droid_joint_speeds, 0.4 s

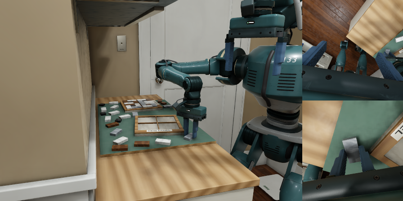R joints 84 54 -93 126 -98 86 -118, 356 -189 32, 0 0 -100, 18 -98 0, 28. L joints 133 18 -111 72 -50 98 -131, 480 96 335, 0 0 -100, 0 -100 0, 110. Torso joints 352. Base. Camera 1024 361 398, -62 -74 -25, -77 64 -1

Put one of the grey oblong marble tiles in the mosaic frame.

[0.07, 0.01, 0.02, 0.01, 0.08, 0.04, 0.00, 0.79, 0.00, 0.00, 0.00, 0.00, 0.00, 0.00, 0.00, 0.00, 0.001, 0.000, 0.000, 0.000]
